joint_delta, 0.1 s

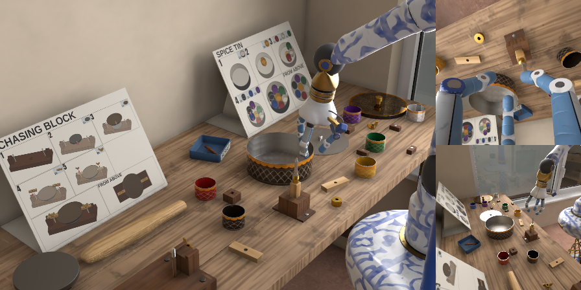R joints 63 19 80 125 -29 46 -23, 435 52 190, 17 1 -99, 53 84 10, 42, tips 0 -29 146, 25 15 146, -25 14 147. Torso joints 522. Base. Camera -612 959 941, 75 -45 -48, -52 -85 -1

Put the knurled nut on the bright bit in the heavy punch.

R619477546605442371442499t500500500i500499500m500500500 B500500500
